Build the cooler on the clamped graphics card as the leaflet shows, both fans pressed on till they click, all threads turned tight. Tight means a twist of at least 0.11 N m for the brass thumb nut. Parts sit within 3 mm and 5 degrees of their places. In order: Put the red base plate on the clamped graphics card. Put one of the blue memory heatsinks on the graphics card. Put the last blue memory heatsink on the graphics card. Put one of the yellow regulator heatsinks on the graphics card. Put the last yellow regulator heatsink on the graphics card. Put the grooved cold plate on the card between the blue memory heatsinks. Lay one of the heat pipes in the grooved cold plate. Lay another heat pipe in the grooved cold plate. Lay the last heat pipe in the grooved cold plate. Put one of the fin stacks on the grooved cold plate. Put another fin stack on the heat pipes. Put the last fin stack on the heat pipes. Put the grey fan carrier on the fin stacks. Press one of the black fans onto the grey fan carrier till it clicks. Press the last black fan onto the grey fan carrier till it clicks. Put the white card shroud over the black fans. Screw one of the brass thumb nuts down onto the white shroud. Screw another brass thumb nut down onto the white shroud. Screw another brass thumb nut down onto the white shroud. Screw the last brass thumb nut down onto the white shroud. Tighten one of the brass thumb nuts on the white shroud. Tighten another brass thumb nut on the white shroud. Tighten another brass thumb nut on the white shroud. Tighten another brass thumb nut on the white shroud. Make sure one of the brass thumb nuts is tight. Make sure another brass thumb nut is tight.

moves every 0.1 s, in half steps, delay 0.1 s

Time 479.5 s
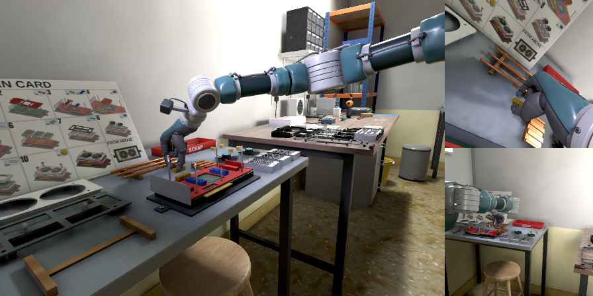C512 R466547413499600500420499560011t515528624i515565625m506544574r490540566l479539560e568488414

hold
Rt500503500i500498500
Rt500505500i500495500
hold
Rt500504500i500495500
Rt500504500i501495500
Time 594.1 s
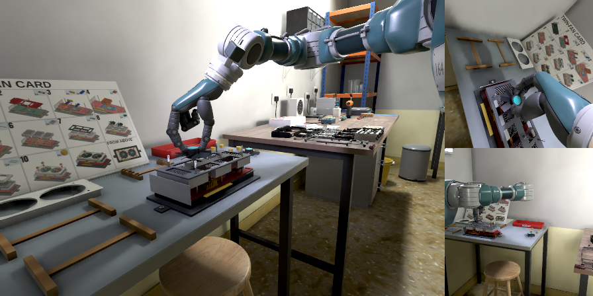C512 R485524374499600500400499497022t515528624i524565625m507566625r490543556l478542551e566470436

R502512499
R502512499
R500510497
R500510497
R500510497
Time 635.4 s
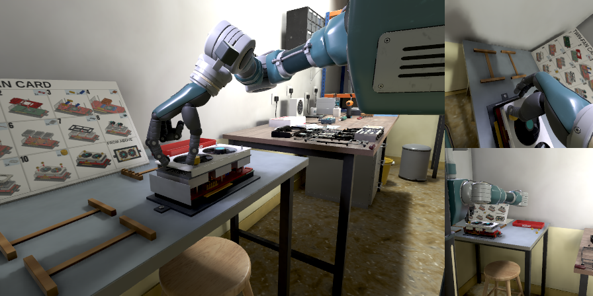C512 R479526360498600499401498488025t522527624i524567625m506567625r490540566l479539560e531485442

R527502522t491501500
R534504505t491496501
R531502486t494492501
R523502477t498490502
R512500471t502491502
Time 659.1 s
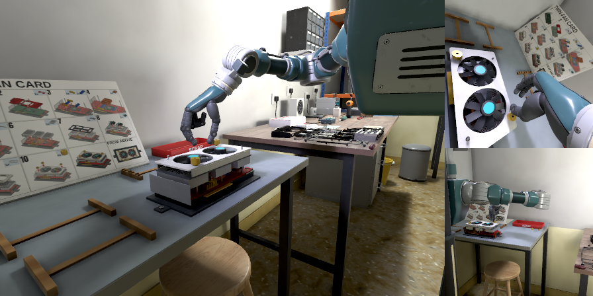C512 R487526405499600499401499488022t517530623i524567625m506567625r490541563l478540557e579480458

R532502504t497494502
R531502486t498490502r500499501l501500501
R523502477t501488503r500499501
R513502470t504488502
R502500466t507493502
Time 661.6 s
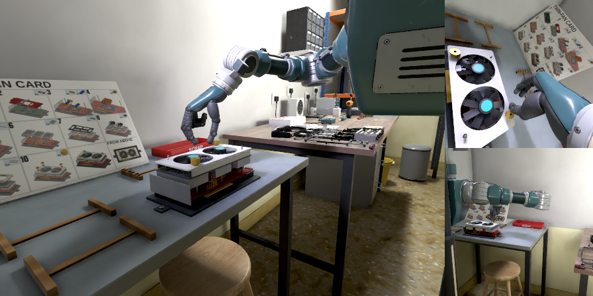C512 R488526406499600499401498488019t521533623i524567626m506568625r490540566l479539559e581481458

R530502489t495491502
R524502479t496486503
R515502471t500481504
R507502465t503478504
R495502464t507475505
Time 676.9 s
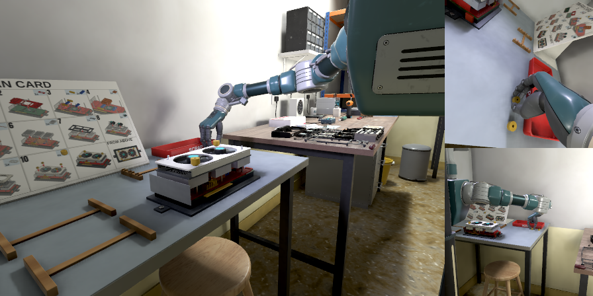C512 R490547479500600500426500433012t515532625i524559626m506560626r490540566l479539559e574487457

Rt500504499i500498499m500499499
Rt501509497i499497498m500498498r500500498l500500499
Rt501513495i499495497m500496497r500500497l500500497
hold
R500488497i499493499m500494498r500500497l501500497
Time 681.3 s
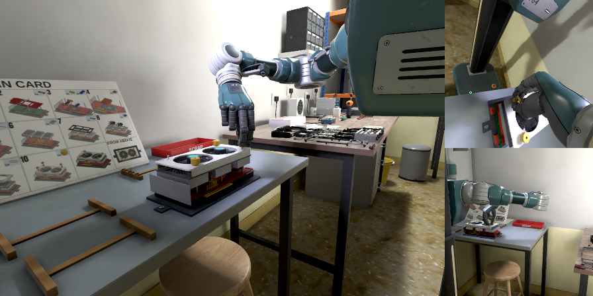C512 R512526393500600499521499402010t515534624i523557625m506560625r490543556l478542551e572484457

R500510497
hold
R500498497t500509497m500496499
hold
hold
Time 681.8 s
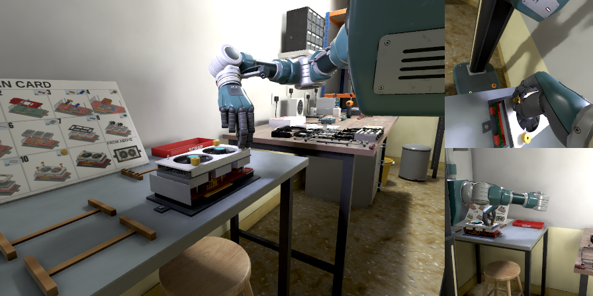C512 R512527393500600499521499402010t515534624i523557625m506560625r490543556l478542551e572484457

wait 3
R500502497500512500500t500508498
R500504497500528500500
R503504497501556502500t500509498
R502504496503578500500t500510497
R502502496500594500500t501512497
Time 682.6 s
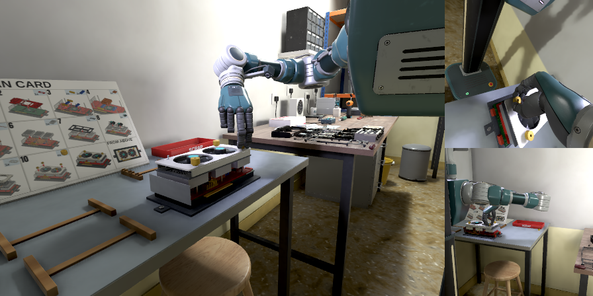C512 R512527393499600500495500400009t515534624i523557625m506560625r490543556l478542551e582482458

R502502496500594500500i499496499m500494498
R502502496498564501500
R500502497500528500500
R500502497
hold
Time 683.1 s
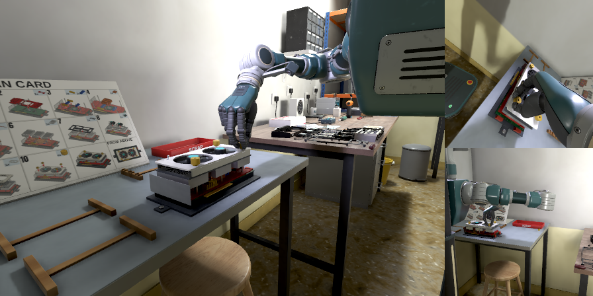C512 R513527392499600499446499416009t514534624i523557625m506560625r490543556l478542551e592479457

hold
R497502497t501506498i500498499m500497499
R495500494502500499500t500501500i500501500m500499500
R489500488t500499500m500501500
R487500482t500499500i500502500m500502500
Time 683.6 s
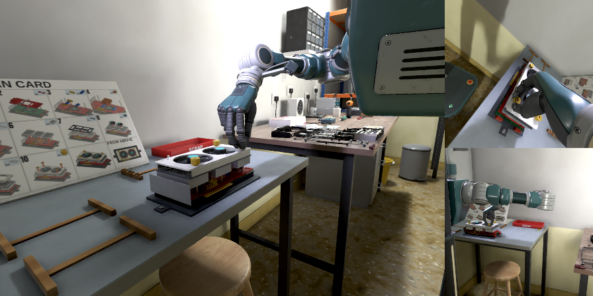C512 R512527392500600500446500416013t515530625i523557625m506560625r490543556l478542551e590480457

R495500476t499500499i500503500m500504500
R505500472t499503499i500503500m500504500
R505502466t500502498i500509500m500507500r500500503l500499503
R495500461t502505498m500504500r500499504e476502503
R478500472t502507498r500497505l501498506
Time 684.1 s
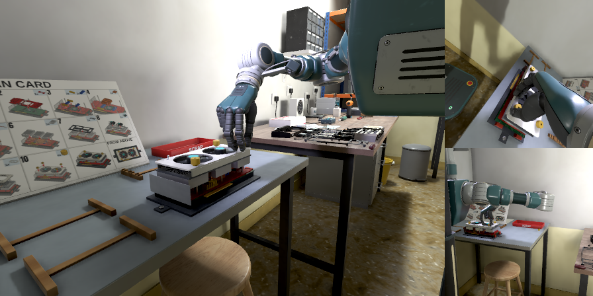C512 R512527386500600500446500416031t515521625i523566625m506567625r490542559l478541553e586481458

R464498489t500508498r500498505
R468500512t498506498r500500504l500500503
R480498528t496503499r500501503l500500502
R502500530t498499500r500500502l500500502
R517500522t498496502
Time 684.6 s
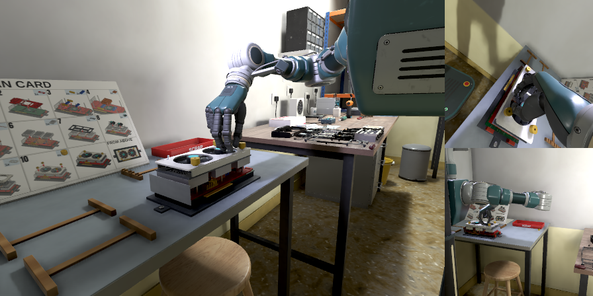C512 R506527389500600500446500416020t514532622i523568625m506567625r490541565l478539558e582481458

R526500509t500494502r500499501
R528500499t502492503
R528502486t504492502
R524502476t508494502
R512500465t509499501
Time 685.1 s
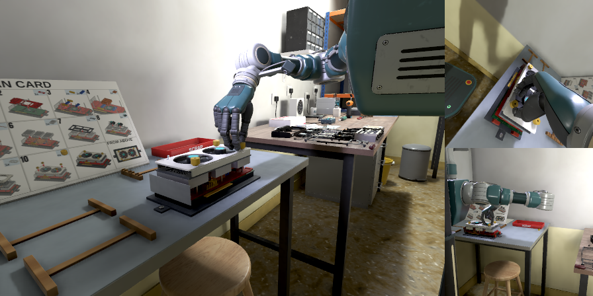C512 R511527389500600500446500416032t511521625i523568625m506567625r490540566l478539559e588480458

R498500462t508503500
R478500472t504505499
R465500491t500504499
R469498514t497503499
R483498529t495501500
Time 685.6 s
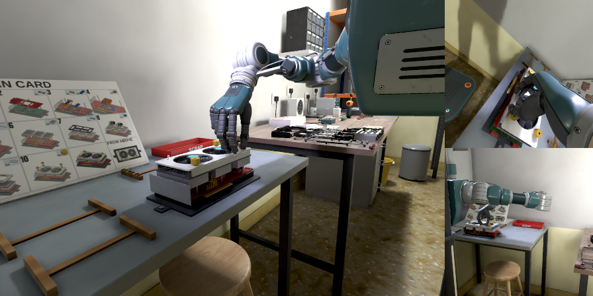C512 R507527385500600500446500416024t521528624i523568625m506567625r490540566l478539559e580483458

R501500531t493499500
R517502525t493494501
R526502514t495491502
R530502503t499489502
R528502489t503489502
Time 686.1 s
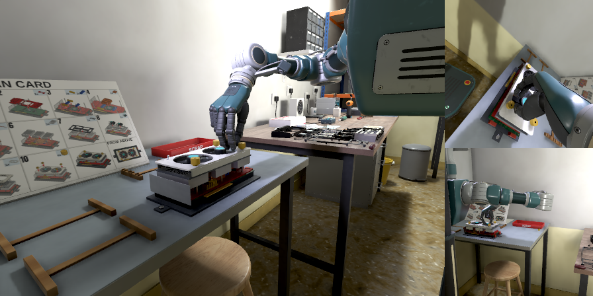C512 R509527391500600500446500416024t508528624i523568625m506567625r490540566l478539559e587481458

R523500477t506493501
R511500467t508497501
R498500462t507502501
R479500473t504505500
R468500491t502507499
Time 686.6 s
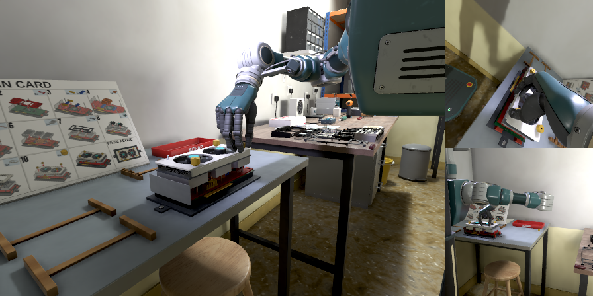C512 R510527385500600500446500416032t518520626i523568625m506567625r490540566l478539559e583482458

R469498514t499506499
R480498528t495505499
R498500534t492501500
R515502529t491497501
R527502516t493492502
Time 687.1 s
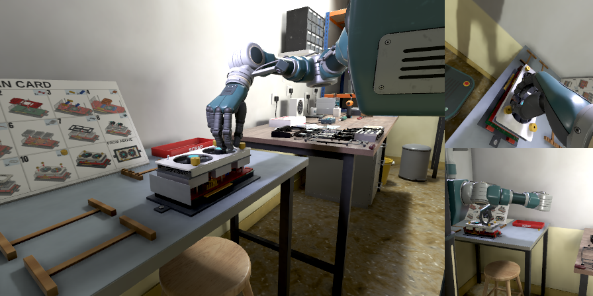C512 R506527389500600500446500416016t515536622i523568625m506567625r490540566l478539559e584482458

R530502503t497488502
R528502489t501487502
R524502479t506488502e511490501
R516502467t510493502
R501500462t511500501
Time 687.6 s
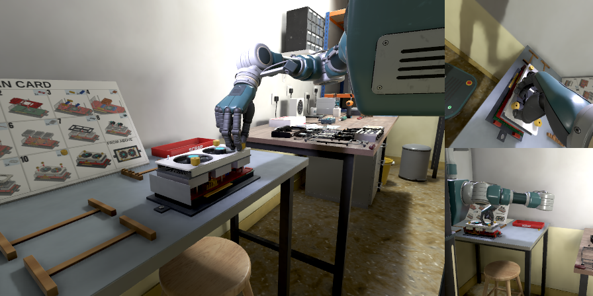C512 R512527388500600500446500416035t510517625i523568625m506567625r490540566l478539559e587480458

R481500472500500500500t508505500
R465500491t504507499
R469500514t501507499
R480498528t496506499
R501500534t493502500
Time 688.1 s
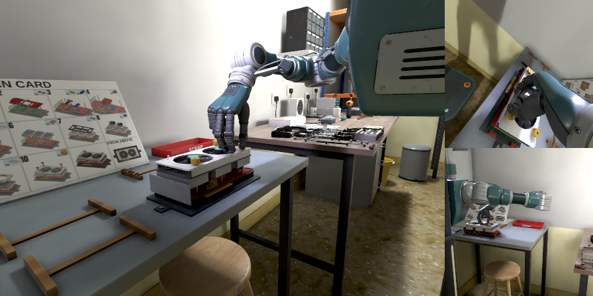C512 R506527386500600500446500416022t524531623i523568625m506567625r490540566l478539559e581482458

R515500529t490497501
R526502517t491491502
R527502506t492484504
R529502493t496479505
R527502485t500476505
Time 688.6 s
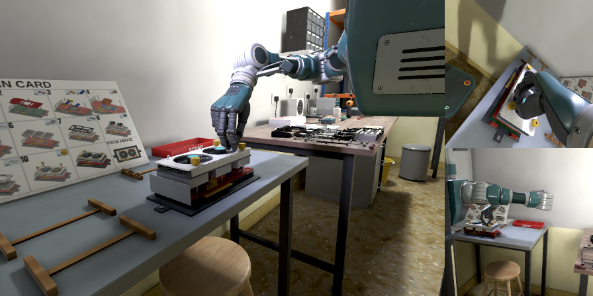C512 R509527389499600500446499416011t508542620i523568625m506567625r490540566l478539559e587480458

R520502474t505472506
R511502470t510471506
R495504476t514471505
R481504490t519474504
R481504511t522478502
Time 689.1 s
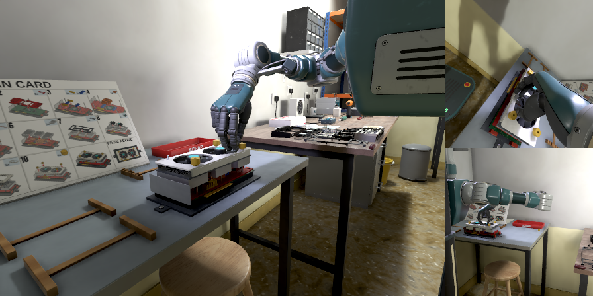C512 R507526385499600500446500416028t506524624i523568625m506567625r490540566l478539559e581482458

R490504528t521482501
R509506532t517486500
R527504527t513484501
R535504512t511487501
R531500499t507497500
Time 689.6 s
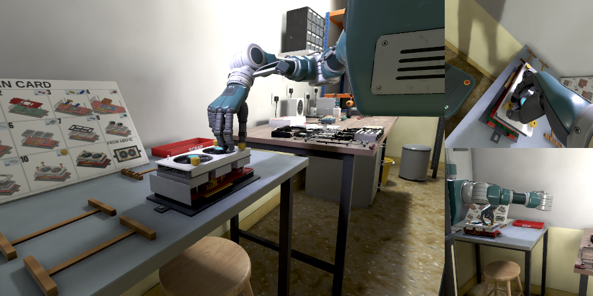C512 R509527391500600500446500416043t526509626i523568625m506567625r490540566l478539559e587481458

R521500487t492512499
R514500480t489516499
R506500471t490514499
R496500469
R480500475
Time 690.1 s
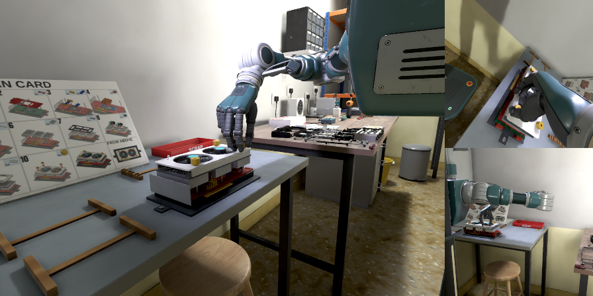C512 R512527386500600500446500416029t516524625i523568625m506567625r490540566l478539559e586482458

R468500491t498504499
R468498512
R480498528t496501500
R501500531t497499500
R517502525t497496501
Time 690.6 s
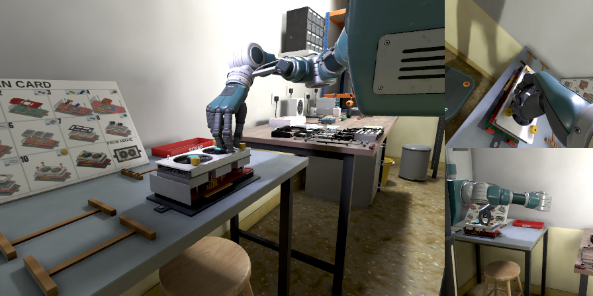C512 R506527389500600500446500416021t514531623i523568625m506567625r490540566l478539559e583482458

R526500512t499494501
R528500502t501492502
R528502499t504492502
R526502499t507495501
R515500505t507499500
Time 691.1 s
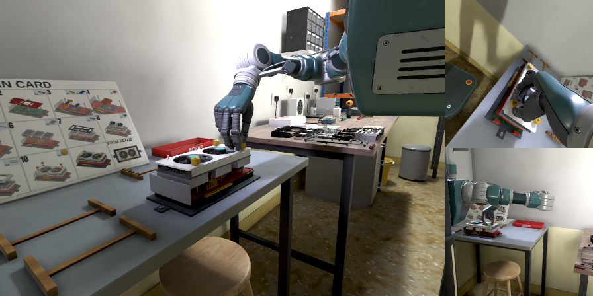C512 R512527391500600500446500416029t513523625i523568625m506567625r490540566l478539559e590480457

R504498507t502502500
R498500507t500503500
hold
hold
hold
R495498488
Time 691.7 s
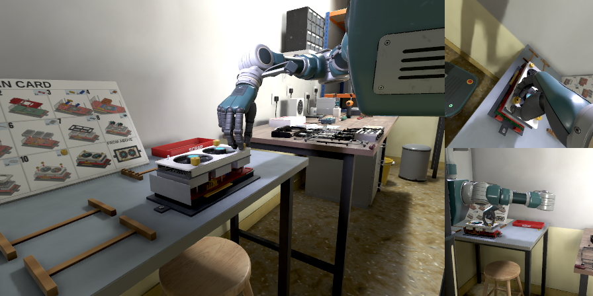C512 R512527393500600500446500416026t515526625i523568625m506567625r490540566l478539559e592480457

R490498479e483498505
R495500476
R505500475
R506500468t500505499
R497500463
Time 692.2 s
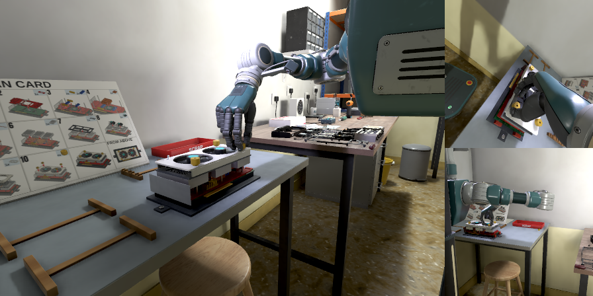C512 R512527388500600500446500416032t514521625i523568625m506567625r490540566l478539559e587480458

R479500473t501508498
R465500491t499508498
R469500514t498505499
R481498527t498502500
R504498529t499500500
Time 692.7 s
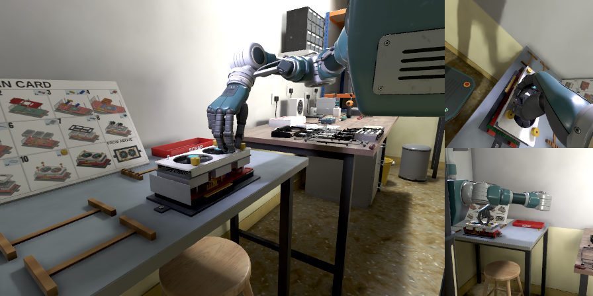C512 R506527387500600500446500416021t515531623i523568625m506567625r490540566l478539559e581482458

R518500521t499497501
R526502509t500495501
R528502499t502492502
R528502489t505489503
R526502478t509488503
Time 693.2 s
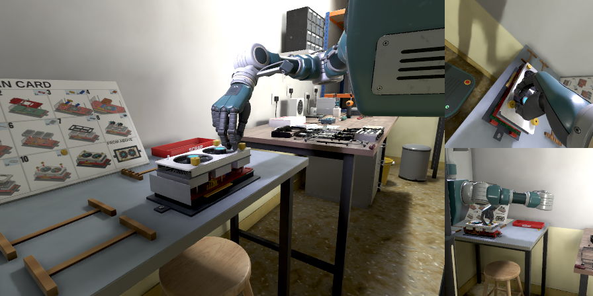C512 R509527391499600501446500416022t506530623i523568625m506567625r490540566l478539559e588480458

R518502466t513491502
R501500459t513499501
R478500472t506503500
R465500491t498505499
R469500514t496505499
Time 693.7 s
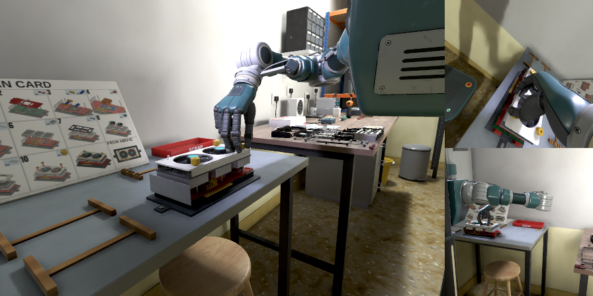C512 R509527385500600500446500416029t522523625i523568625m506567625r490540566l478539559e582483458

R481498527t492504499
R501500531t491500500
R515502527t492495501
R526502514t495491502
R530500503t499489502
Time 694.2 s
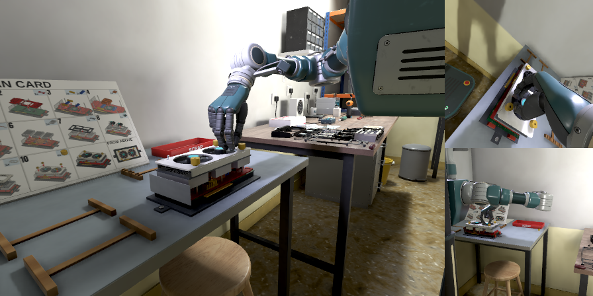C512 R508527390499600500446500416019t510533623i523568625m506567625r490540566l478539559e586481458

R528500489t502488502
R523500477t507492502
R511500467t508497501
R498500464t507502501
R479500473t505505500
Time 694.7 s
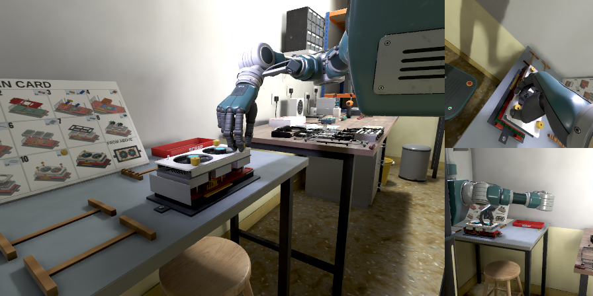C512 R512527386500600500446500416034t515519625i523568625m506567625r490540566l478539559e586482458

R468500491t502506500
R468500512t500506499
R480498528t495505499
R498498534t492501499
R515500529t491496500
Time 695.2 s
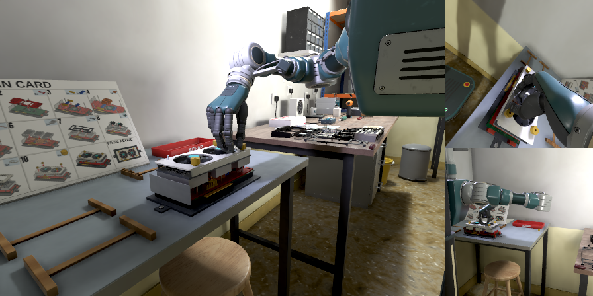C512 R506527388500600500446500416018t520535623i523568625m506567625r490540566l478539559e582483458

R527502516t492491502
R529500509t493485503
R529500506t497479505
R529500509t502476505
R524504509t507474505
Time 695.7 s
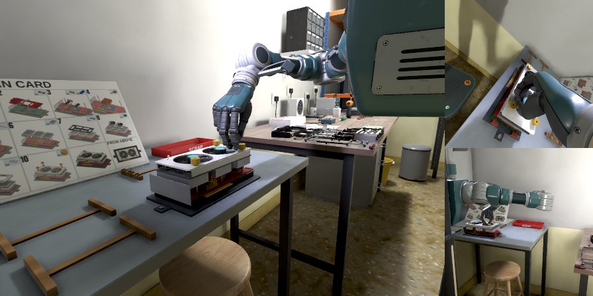C512 R510526391499600500446499416016t505536621i523568625m506567625r490540566l478539559e590480457

R514508509t510476505
R501504507t506495501
Rt502508499
R500498497t500511499
hold
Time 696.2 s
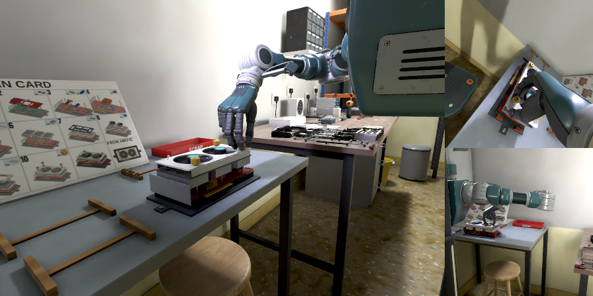C512 R512527393500600500446500416030t515522625i523568625m506567625r490540566l478539559e592480457

Rt500504500
hold
R500496497t500501500
R500484497
R500468503
R497460530
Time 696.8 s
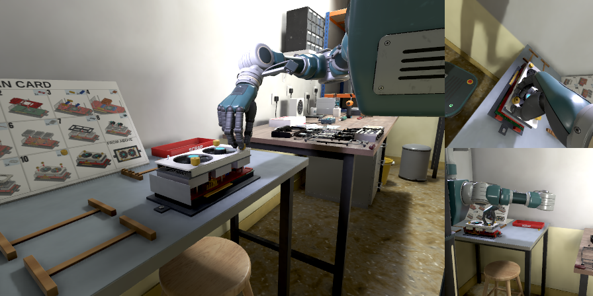C512 R512525393500600500446500416026t515526625i523568625m506567625r490540566l478539559e592479457

R493466562500502500500
R488484590
R486504603500502500500e530482495
R484518610500502500500
R483522611500504500500
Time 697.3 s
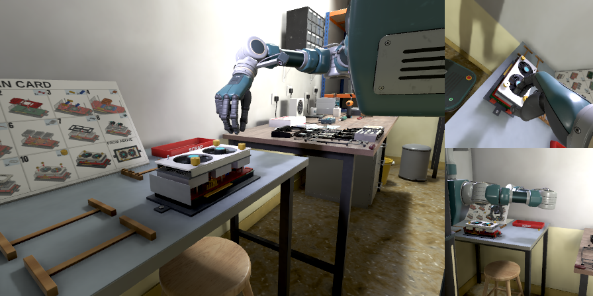C512 R510521412500600500445500417026t515526625i523568625m506567625r490540566l478539559e598475456

R486524611502504499500
R487524610
R484522610503502500500
R484522610
R484522610500504500500
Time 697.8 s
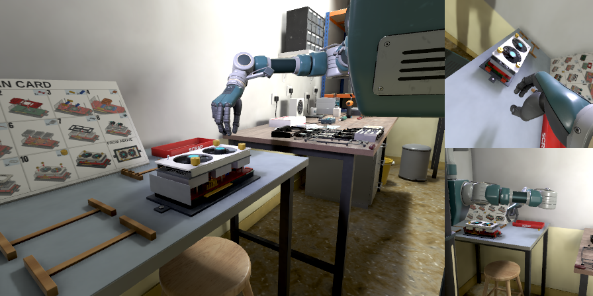C512 R505527440500600500442500418026t515526625i523568625m506567625r490540566l478539559e596477457

R486524608
R484522610503504500500
R483522608
R483522608503502500500
R484524607501502502500e430512502
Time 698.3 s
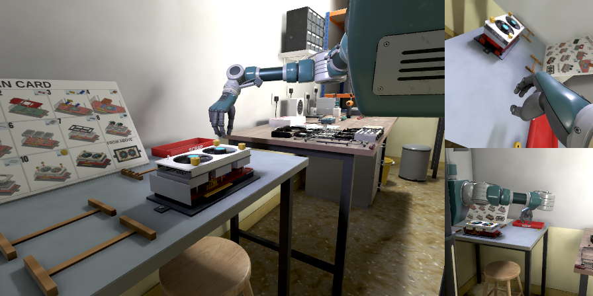C512 R501532468500600500441500420026t515526625i523568625m506567625r490540566l478539559e585481458

R488524598
R489524584503504500500
R492524555502502499500
R495520531
R499512511
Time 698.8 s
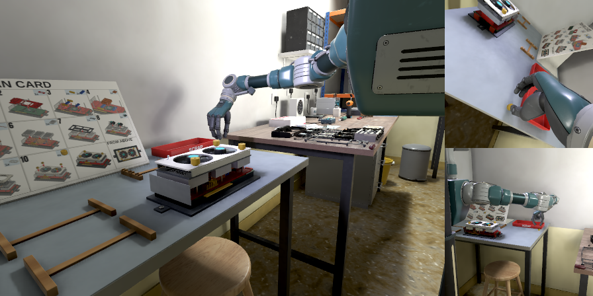C512 R498539489499600499439499421026t515526625i523568625m506567625r490540566l478539559e570484457

hold
hold
hold
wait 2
R502496496
hold
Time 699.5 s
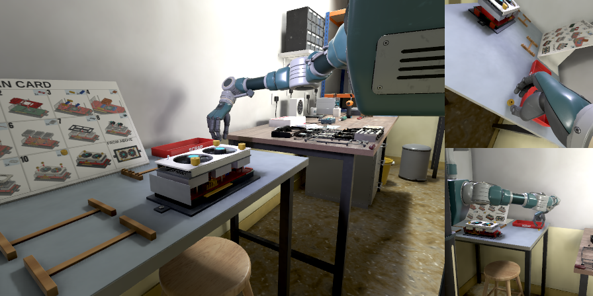C512 R498540490499600500439500421026t515526625i523568625m506567625r490540566l478539559e569484457

hold
hold
R500514497500502500500
R499530498
R500538497
R500532497
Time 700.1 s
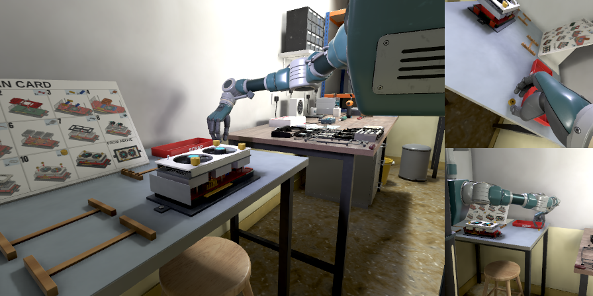C512 R498544490500600500439500421026t515526625i523568625m506567625r490540566l478539559e568486456

R502520496
hold
hold
hold
Rt500506500i500496500m500495500
hold
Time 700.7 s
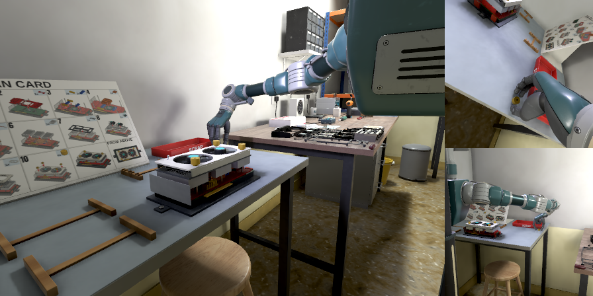C512 R498548490499600500438500421024t515527625i523567625m506566625r490540566l478539559e568487456

Rt500505500i500495500m500495500
Rt500505500i500495500m500495500
Rt500505500i500495500m500495500
Rt500505500i500495500m500495500
Rt500503499i500499500m500499500
